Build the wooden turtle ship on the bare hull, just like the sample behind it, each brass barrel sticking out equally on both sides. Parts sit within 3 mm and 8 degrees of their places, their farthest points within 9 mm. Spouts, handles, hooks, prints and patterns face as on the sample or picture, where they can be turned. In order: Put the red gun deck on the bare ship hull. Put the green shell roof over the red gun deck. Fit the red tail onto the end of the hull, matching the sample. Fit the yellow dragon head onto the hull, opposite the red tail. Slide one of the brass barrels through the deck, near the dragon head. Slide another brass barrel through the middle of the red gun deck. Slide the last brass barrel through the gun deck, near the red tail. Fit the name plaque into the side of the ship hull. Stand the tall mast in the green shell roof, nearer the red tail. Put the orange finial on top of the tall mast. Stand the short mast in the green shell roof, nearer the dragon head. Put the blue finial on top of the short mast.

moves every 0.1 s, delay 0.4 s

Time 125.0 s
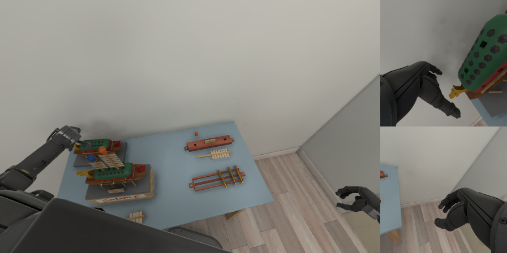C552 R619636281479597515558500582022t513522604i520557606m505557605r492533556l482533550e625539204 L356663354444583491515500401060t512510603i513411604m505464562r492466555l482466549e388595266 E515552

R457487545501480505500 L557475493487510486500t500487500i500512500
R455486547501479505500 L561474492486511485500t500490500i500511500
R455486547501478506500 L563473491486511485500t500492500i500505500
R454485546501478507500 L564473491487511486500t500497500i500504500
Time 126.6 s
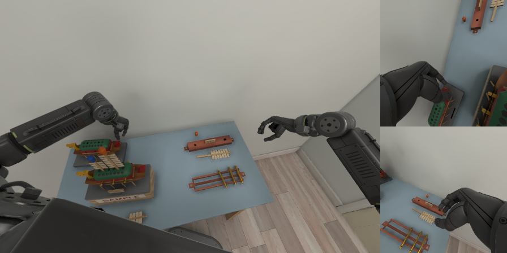C552 R565620335456588486474502596022t513522604i520557606m505557605r492533556l482533550e611595245 L428637343474591468468460414010t513476605i513445605m505463563r492466555l482467551e383579279 E515552

L569496479502512499500e530502537
L568499478503512500500e533499539
L568501477504513500500e538496541
R500500499 L567505477506513501500e544496541
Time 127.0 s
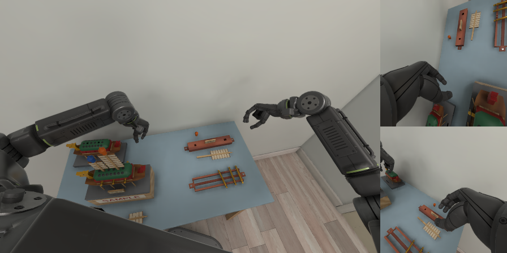C552 R556617344455587479459501591022t513522604i520557606m505557605r492533556l482533550e603594261 L448635338474591468457459419010t513476605i513445605m505463563r492466555l482467551e389580288 E515552

L566507476507514501500e549496540
L565511476508514502500e555496538
L564513475509515502500e561497535
L563516475510515502500e566498530
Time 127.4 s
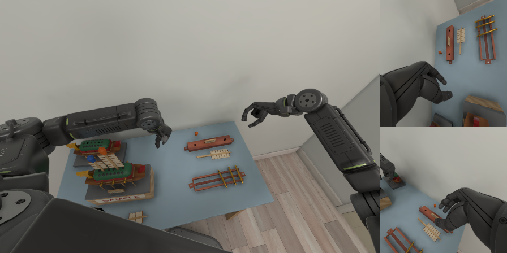C552 R554617346455587478457500590022t513522604i520557606m505557605r492533556l482533550e602593264 L473635331469592476445462426010t513476605i513445605m505463563r492466555l482467551e399580300 E515552

L562519474511515502500e570499525
L562523474512516502500e575495521
L560526475512516501500e579493515
L558530476513516500500e579491509
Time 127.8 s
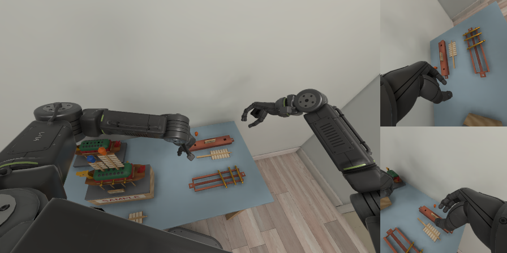C552 R554617346455587478457500590022t513522604i520557606m505557605r492533556l482533550e602593263 L494638324464593490434467432010t513476605i513445605m505463563r492466555l482467551e417579313 E515552

L555534478513516499500e574502498
L551538479513516498500e561517488
L548543481512517496500e546532480
L541549483511516492500e531538476
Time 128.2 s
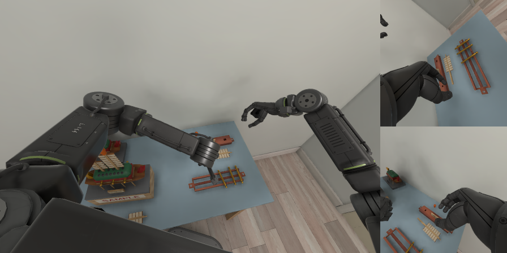C552 R554617346455587478457500590022t513522604i520557606m505557605r492533556l482533550e602593263 L514646317461592509424473441010t513476605i513445605m505463563r492466555l482467551e441578321 E515552

L535553487509515488500e516544473
L524553493507513487500e499548471
L513550498504510488500e487548471
L504540502e486537477
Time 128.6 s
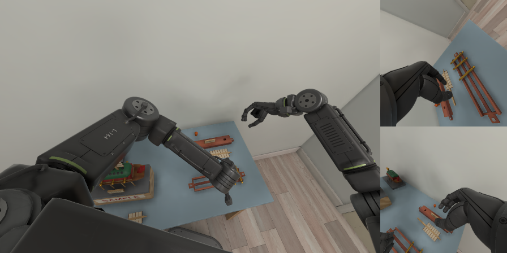C552 R554617346455587478457500590022t513522604i520557606m505557605r492533556l482533550e601593264 L531659311466589529414482453010t513476605i513445605m505463563r492466555l482467551e462582319 E515552

L498530504501503495500e490524484
L496518504e495512491
hold
hold
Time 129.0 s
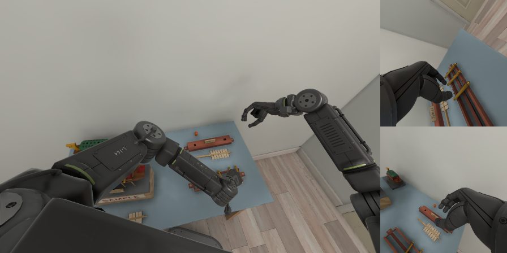C552 R554617346455587478457500590022t513522604i520557606m505557605r492533556l482533550e601593264 L541676310482590539407497465010t513476605i513445605m505463563r492466555l482467551e466596310 E515552

hold
hold
hold
hold
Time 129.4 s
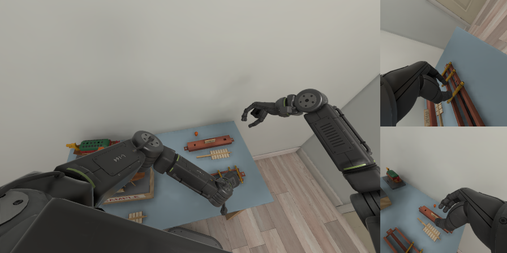C552 R554617346455587478457500590022t513522604i520557606m505557605r492533556l482533550e601593264 L540682311485590540406500466010t513476605i513445605m505463563r492466555l482467551e464602306 E515552

hold
R498499498 L498499500
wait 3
L498506502
L498512504
L497518506499500499500
L497520506
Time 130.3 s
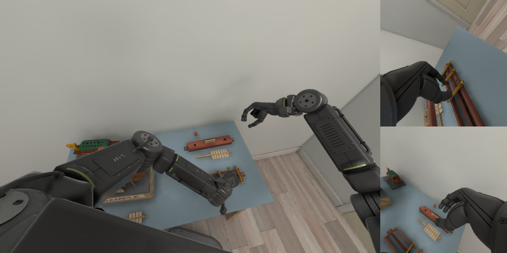C552 R554617346455587478457500590022t513522604i520557606m505557605r492533556l482533550e601593263 L540682311485590540406500466010t513476605i513445605m505463563r492466555l482467551e463602306 E515552

L497519505
L497515504
L498510501
hold
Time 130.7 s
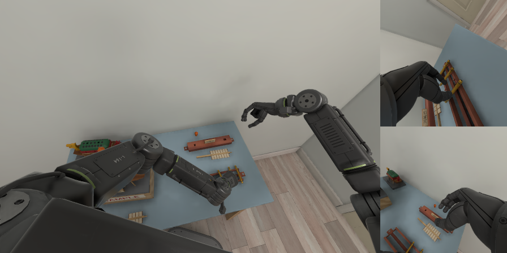C552 R554617346455587478457500590022t513522604i520557606m505557605r492533556l482533550e601593263 L540686312486591540406500466010t513476605i513445605m505463563r492466555l482467551e463604304 E515552

L499501500
hold
hold
L499499498500500501500t500494500i500505500
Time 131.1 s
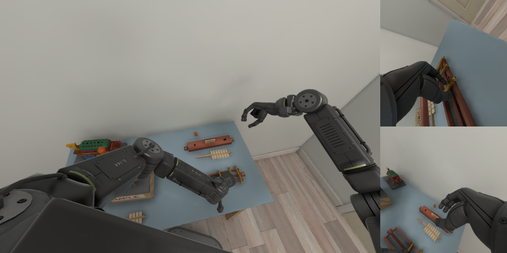C552 R554617346455587478457500590022t513522604i520557606m505557605r492533556l482533550e602593263 L539691314486591539406500466010t513476605i513445605m505463563r492466555l482467551e464606302 E515552

hold
Lt500494500i501505500
L499500498t500495500i501505500
Lt500495500i501505500
hold
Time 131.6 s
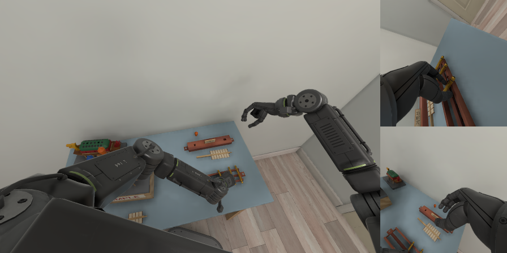C552 R554617346455587478457500590022t513522604i520557606m505557605r492533556l482533550e602593263 L539692314486591539406500466008t513475605i513446605m505463563r492466555l482467551e464606302 E515552

Lt501496498i501505498m500500499l500500499
Lt501491496i501509496m500500497r500500498l501500498
L499497499t502490496i502511496
L499493499t501489496m500500497r500500497l501500498
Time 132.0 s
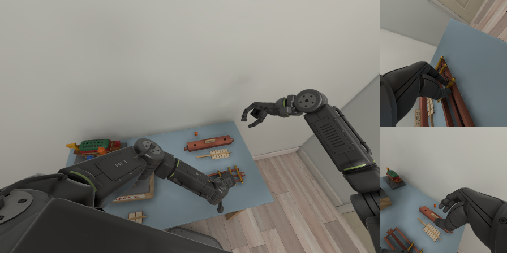C552 R554617346455587478457500590022t513522604i520557606m505557605r492533556l482533550e601593263 L539692314485591539406499466000t512469605i513451606m505463563r492466555l482467551e464606302 E515552

L499488499t501491497i501509497m500500497l501500498e500492508
L499485500t500495499i500505498r500500498l500500498e499491510
L499484500t501496499m500500497r500500498l500500498
L499484500i501504499r500499498
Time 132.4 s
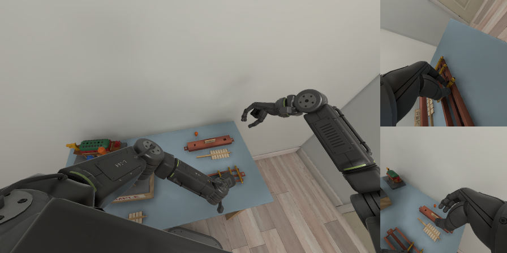C552 R554617346455587478457500590022t513522604i520557606m505557605r492533556l482533550e602593263 L539692313485591539406499466000t513468604i514452605m505463560r492466554l482467549e464606302 E515552

L499486500m500500499l500499499
L499491499
hold
hold
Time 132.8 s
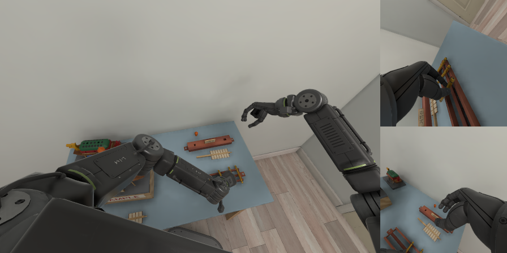C552 R554617346455587478457500590022t513522604i520557606m505557605r492533556l482533550e602593263 L539688313485591539406499466000t512469605i513452605m505463557r492467551l482467547e463604304 E515552

hold
hold
Le491512491
L500499499e482524480
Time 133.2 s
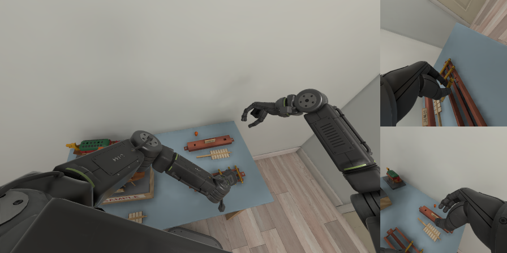C552 R554617346455587478457500590022t513522604i520557606m505557605r492533556l482533550e602593263 L539684313485591539406499466000t513469605i514452606m505463556r492466550l482466546e463602306 E515552

R498499499 Le476533469
L498500500500500500500i500506498m500500501e477536462
Lt501494498i501507498e480535458
L497500500t501492497i501508497m500500499r500499499l500500499e485533454
